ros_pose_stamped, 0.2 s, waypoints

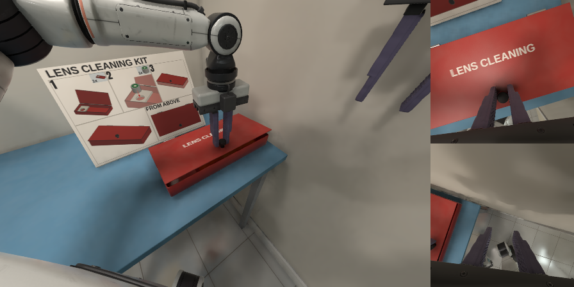R 439 -209 273, 11 -11 -99, -53 -85 3, 46. L 475 75 87, 0 -2 -100, 61 -79 2, 24. Base. Camera 151 19 379, 71 16 -68, 22 -97 0
right_pose: {position: {x: 0.4388, y: -0.2085, z: 0.2725}, orientation: {x: 0.959, y: -0.272, z: 0.067, w: 0.037}}
right_gripper: {position: 0.0460}
left_pose: {position: {x: 0.4752, y: 0.0754, z: 0.0874}, orientation: {x: 0.946, y: 0.325, z: -0.004, w: 0.012}}
left_gripper: {position: 0.0236}
base: {forward: 0.0000, left: 0.0000, turn_left: 0.000}

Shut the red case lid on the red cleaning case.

right_pose: {position: {x: 0.4385, y: -0.2091, z: 0.2722}, orientation: {x: 0.959, y: -0.272, z: 0.067, w: 0.037}}
left_pose: {position: {x: 0.4722, y: 0.0715, z: 0.0714}, orientation: {x: 0.946, y: 0.325, z: -0.013, w: 0.006}}
left_gripper: {position: 0.0182}
base: {forward: -0.0001, left: 0.0000, turn_left: 0.000}
